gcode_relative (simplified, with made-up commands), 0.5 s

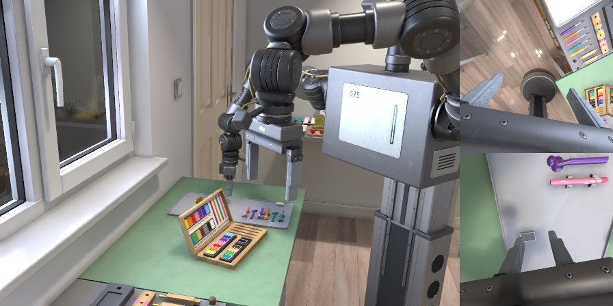R 154 -663 66, 0 1 -100, 58 82 1, 41. L 598 177 458, 0 0 -100, 0 -100 0, 110. Base. Camera 1089 809 756, -51 -81 -29, -85 53 2

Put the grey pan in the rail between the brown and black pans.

T1 G91 G1 X-1.7 Y-17.4 Z-20.9 A-0.1 B-0.2 C-2.5 S41.2
